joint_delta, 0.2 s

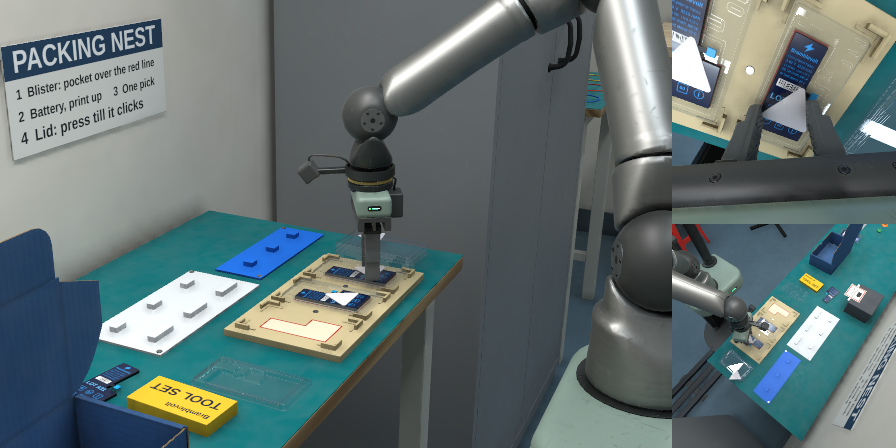R joints -113 -36 -107 122 -43 56 0, 440 -70 31, -2 -1 -100, 50 -87 0, 39. Torso joints 388. Camera -36 1035 527, 41 -85 -34, -90 -44 1

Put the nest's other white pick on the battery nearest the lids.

R501501501501500499500515
